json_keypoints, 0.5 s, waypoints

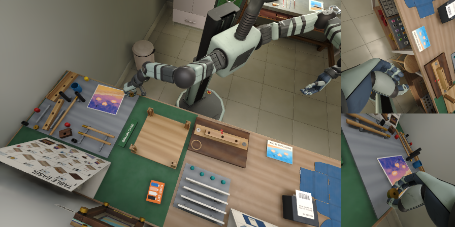R -115 -624 90, -2 3 -100, -55 -84 -2, 18, tips 13 23 104, 21 54 105, 5 52 105, -8 36 47. L 474 138 245, -32 -91 -28, -39 -14 91, 20, tips 12 -23 105, 18 -55 105, 3 -55 105, -10 -56 102. Base. Camera 439 -750 962, -33 26 -91, 57 82 3
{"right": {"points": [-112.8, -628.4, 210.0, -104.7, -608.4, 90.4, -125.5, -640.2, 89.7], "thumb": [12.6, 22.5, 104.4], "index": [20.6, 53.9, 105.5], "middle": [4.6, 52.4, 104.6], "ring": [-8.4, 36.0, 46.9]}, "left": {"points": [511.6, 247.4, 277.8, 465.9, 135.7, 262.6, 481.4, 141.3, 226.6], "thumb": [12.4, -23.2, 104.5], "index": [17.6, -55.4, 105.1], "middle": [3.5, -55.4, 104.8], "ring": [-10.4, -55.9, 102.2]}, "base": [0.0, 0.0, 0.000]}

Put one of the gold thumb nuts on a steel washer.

{"right": {"points": [-28.6, -615.3, 299.4, -41.5, -585.3, 183.3, -44.4, -608.8, 180.0], "thumb": [14.7, 39.4, 99.4], "index": [18.7, 44.5, 102.5], "middle": [4.5, 47.0, 102.2], "ring": [-8.4, 36.1, 46.8]}, "left": {"points": [511.9, 248.3, 277.4, 466.5, 136.6, 261.7, 481.5, 142.1, 226.8], "thumb": [12.3, -23.2, 104.5], "index": [17.6, -55.6, 105.1], "middle": [3.5, -54.7, 104.9], "ring": [-10.5, -55.7, 102.2]}, "base": [-0.1, -0.1, 0.000]}
